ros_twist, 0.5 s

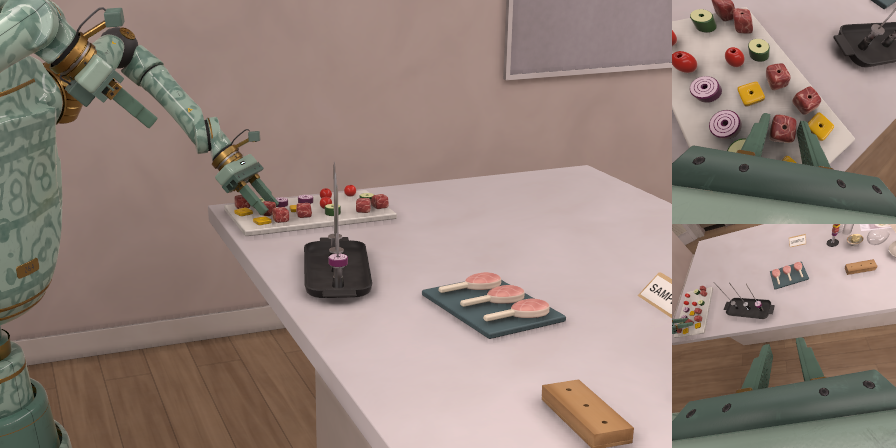R 524 -125 391, 48 52 -70, 74 -68 1, 34. L 360 546 35, 71 0 -70, -1 -100 -1, 39. Base. Camera 1447 -1416 734, -40 86 -32, 91 42 -1

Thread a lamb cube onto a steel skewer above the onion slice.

right_twist: {linear: {x: 0.000, y: 0.000, z: 0.000}, angular: {x: 0.00, y: 0.00, z: 0.00}}
right_gripper: {position: 0.034}
left_twist: {linear: {x: 0.000, y: 0.000, z: 0.001}, angular: {x: 0.00, y: 0.00, z: 0.00}}
left_gripper: {position: 0.034}
cmd_vel: {linear: {x: 0.000, y: 0.000}, angular: {z: 0.000}}
